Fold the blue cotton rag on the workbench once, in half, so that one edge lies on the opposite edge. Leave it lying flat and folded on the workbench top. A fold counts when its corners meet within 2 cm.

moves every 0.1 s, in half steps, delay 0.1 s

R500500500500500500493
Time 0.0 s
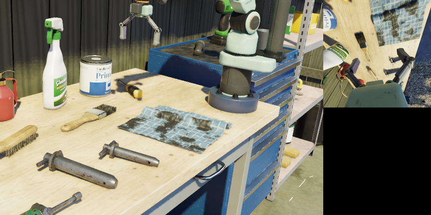C520 R491559538500600500590500456092e544482571

R504506506500492500500
R508512514500482500481
R516526526500466500500
R524538537500450500482
R530552548500434500500
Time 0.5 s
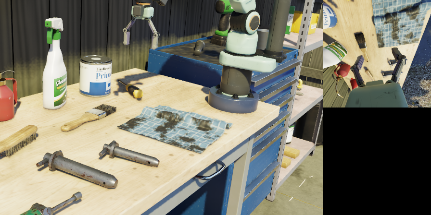C520 R492562541500600500595500468066e545481572

R536562555500424500477
R539572560500416500500
R542580564500414500478
R543586564500412500500
R543592564500410500487
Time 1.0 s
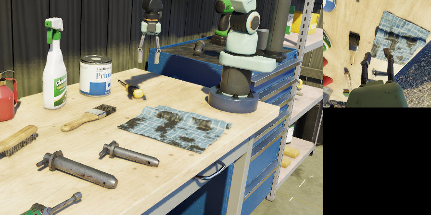C520 R499575552500600500598500520028e546480572

R543596566500410500500
R543600566500410500500
R542602564502414501500
R539600560502418501500
R533590552500428500500
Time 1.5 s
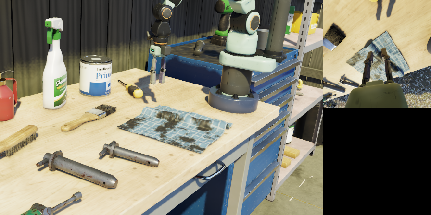C520 R507594564500600500571500570022e540484569

R528576543500440500500
R521554530500458500500
R512532518
hold
hold
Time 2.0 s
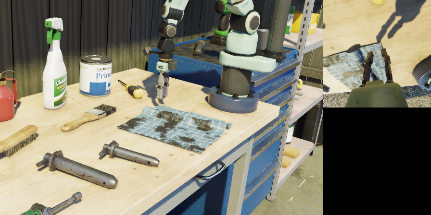C520 R511604570500600500550500587022e533490566

hold
hold
R502516501
R504532500
R504542500
R504544500
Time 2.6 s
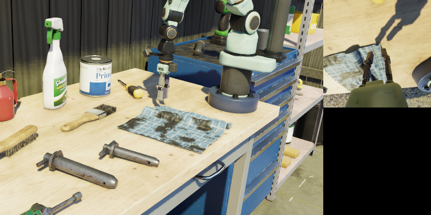C520 R511607570500600500549500587022e530493564

R502536501
R500528500
R500518500
hold
hold
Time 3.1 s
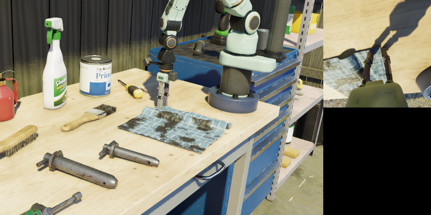C520 R512613570500600500549500587022e527497562

hold
hold
R502504501500500500490
R502504501500500500490
R502504501500500500490
hold
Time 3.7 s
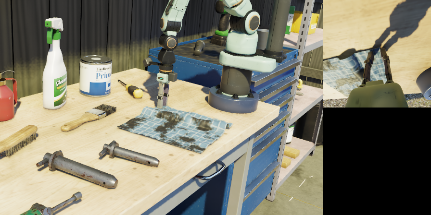C520 R512613570499600499549501587012e527497562

hold
R501504503501500498496
hold
hold
hold
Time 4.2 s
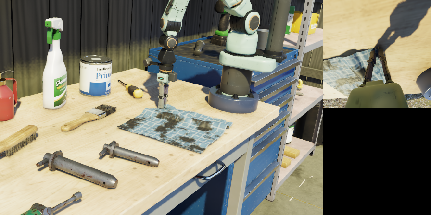C520 R512613570500600499549501587007e527497562

hold
R502504501503500499495
hold
hold
hold
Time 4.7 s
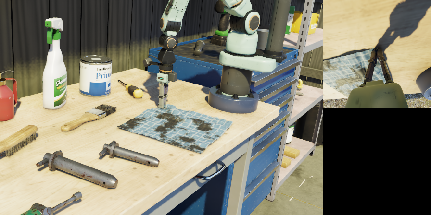C520 R512613570500600500549500587002e527497562

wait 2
R502496501
R503486499500498500500
R503470493500488500500
R503458486500480500500
R503464486500480500500
hold
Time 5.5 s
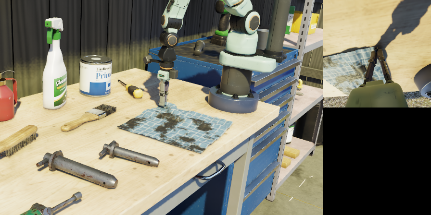C520 R512609569500600500544500590002e531493563

hold
hold
hold
hold
R504490491503490499500
R507480477505478498500
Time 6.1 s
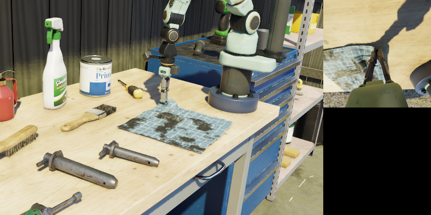C520 R512607568500600500540500591002e532492563

R512468459510462497500
R516462444514448497500
R520464428519434497500
R522470416525424497500
R521478407530418499500
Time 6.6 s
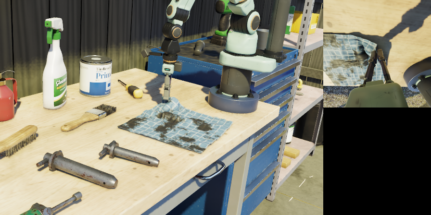C520 R515601559501600508513492599002e541488559

R522486401535418503500
R516498399540424507500
R511508397541434512500
R499514399538454513500
R484518404533476513500
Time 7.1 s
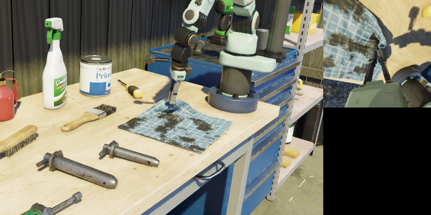C520 R518600541488595530465468588002e552494545

R467518410526502510500
R454518415519524507500
R436516428507548503500
R422514441499568502500
R409516458494584500500
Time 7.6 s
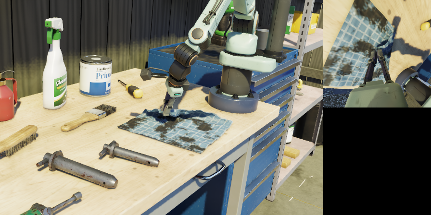C520 R510603525487589544474454585002e547510534

R405518473493590502500
R403522485493588502500
R407522491496580500500
R417522493497566501500
R428520493497554501500
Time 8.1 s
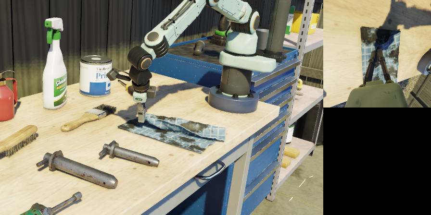C520 R493607520511590541523457587002e528527538

R440518494499540502500
R455514495500530500500
R471510497500518500500
hold
hold
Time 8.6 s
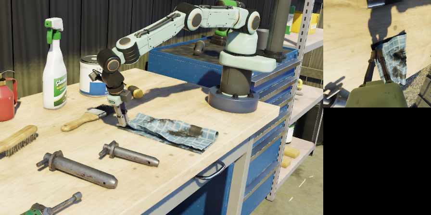C520 R483610519520590538543457580002e522541541

hold
hold
hold
R499502497
R498504495500500500518
hold
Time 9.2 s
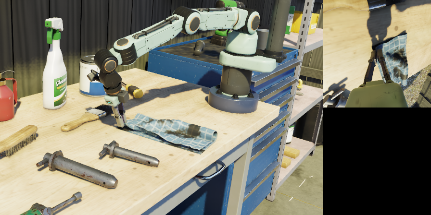C520 R483610519520591537544458579002e521542541

hold
hold
hold
hold
R498498499
R498494495
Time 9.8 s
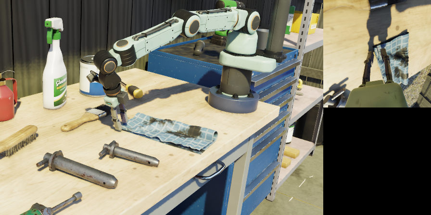C520 R483610518521591537544457579020e521543541

R495486490500500500506
R493472484
R493456480500500500535
R497432480
R505414481500500500540
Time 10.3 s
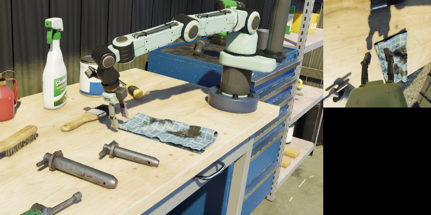C520 R481605516520591537544458579052e521548542

R516398487500500500533
R523394492500500500522
R523406496
R520428499
R514456501
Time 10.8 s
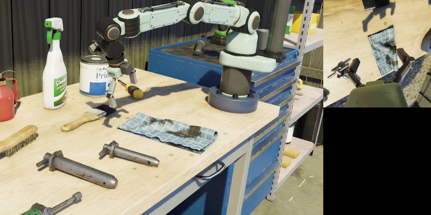C520 R485587514520591537544458580092e524531540

R508476501
hold
hold
hold
hold
R513504501499512504500
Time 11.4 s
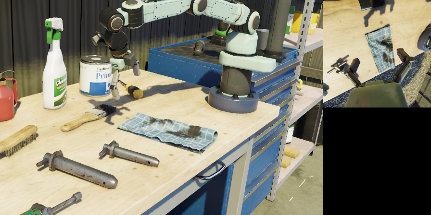C520 R486584514520591537544458579092e525528540

R527506502497526507492
R549510502495544513500
R565514504495558517485
R581520506494570521500
R593524509495580524491e491416565
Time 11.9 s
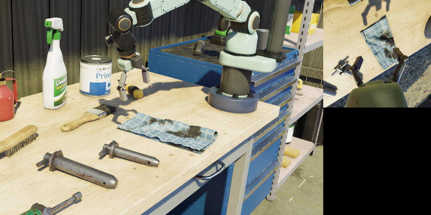C520 R494586514522593528567464565077e528515544

R600528509494584526500
R603530511494586526492
R604532509493586528500
R605534507493588528497
R604538504491590529500
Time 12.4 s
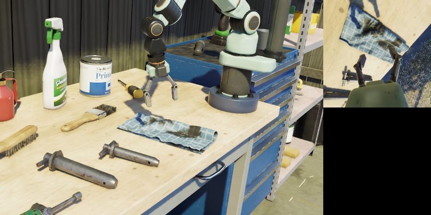C520 R513592516517598513596481519060e522505558

R603542506492590527500
R597546506490586526500
R590546505491580522500
R575540506493568519500
R561534504494554515500
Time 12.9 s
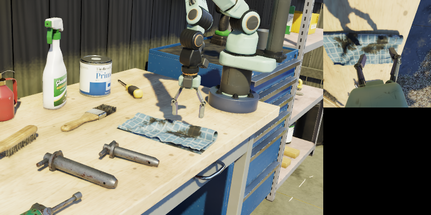C520 R531601517504600502594497467060e521505561

R542536508496536509500e495524481
R526542510
R516546515
R512546518
R510540519
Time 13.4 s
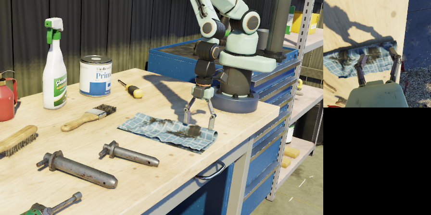C520 R536608519500600500588500453060e519509558

R509534516
R508528514
R505522510
hold
R501506503
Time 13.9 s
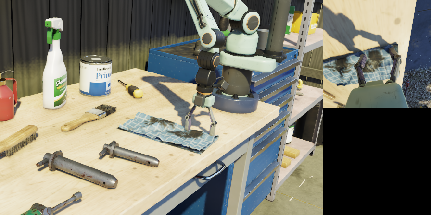C520 R538614521500600500588500453060e518513557

R500492500
R498478499
R498450495
R495424491500500500520e518446531
R493398491e527430541
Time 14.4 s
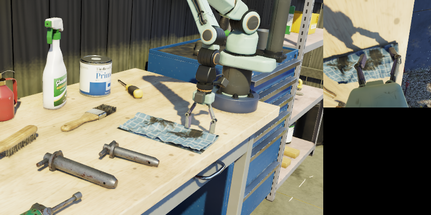C520 R537608521500600500588500453060e519508559

R490384492500500500532e532422549
R490388494
R491402496
R494434498
R496462499
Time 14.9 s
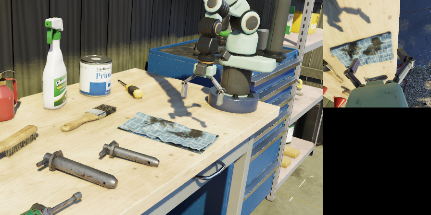C520 R536589520500600500588500453092e525495567

hold
hold
hold
hold
hold
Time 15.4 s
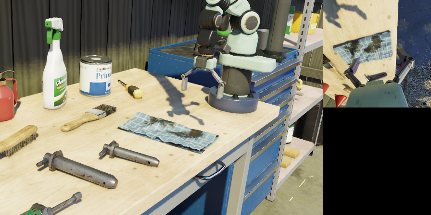C520 R535587520500600500588500453092e526494568

hold
hold
hold
hold
hold
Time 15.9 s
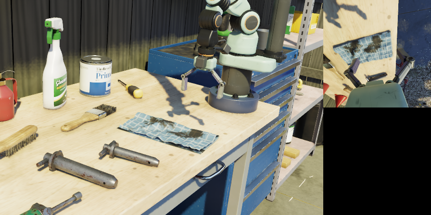C520 R535587520500600500588500453092e526494568

done
